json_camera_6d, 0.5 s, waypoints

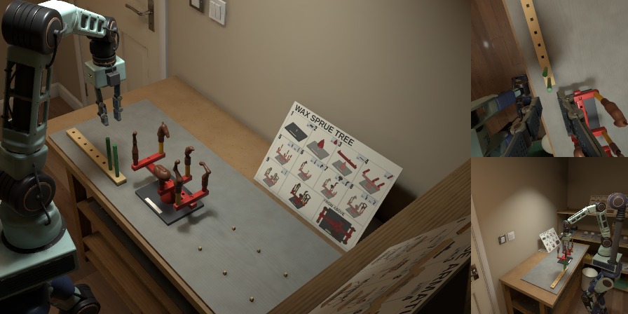R -373 -123 1527, -6 78 63, 75 -38 54, 30. Base. Camera 1164, 8 -77 -63
{"arm": {"position": [-0.373, -0.123, 1.527], "rotation": [-0.655, -0.504, 0.563, 0.753, -0.376, 0.540], "gripper": 0.030}, "base": [0.000, 0.000, 0.000]}

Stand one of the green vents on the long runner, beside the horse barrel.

{"arm": {"position": [-0.401, -0.089, 1.584], "rotation": [-0.660, -0.511, 0.551, 0.748, -0.380, 0.543], "gripper": 0.030}, "base": [0.000, 0.000, 0.000]}
